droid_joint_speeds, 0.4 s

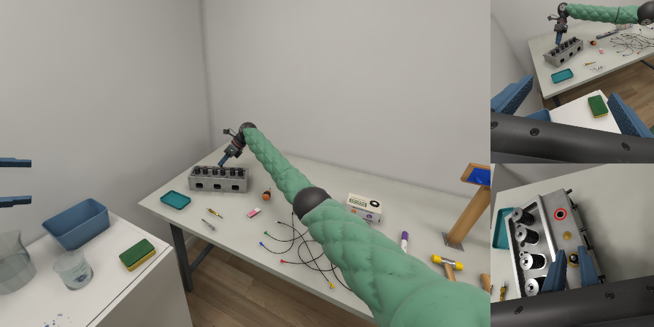R joints 66 10 -32 40 70 -85 -47, 1088 -95 88, 7 63 -78, 88 -41 -26, 18. L joints 14 65 5 116 -67 62 -58, 687 417 328, 45 -81 -39, -88 -33 -33, 110. Torso joints 672. Camera 152 -14 635, 84 -18 -51, -21 -98 1

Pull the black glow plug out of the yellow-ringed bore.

[-0.05, 0.04, -0.01, 0.17, -0.08, 0.07, 0.28, 0.84, 0.00, 0.00, 0.00, 0.00, 0.00, 0.00, 0.00, 0.00, 0.000]
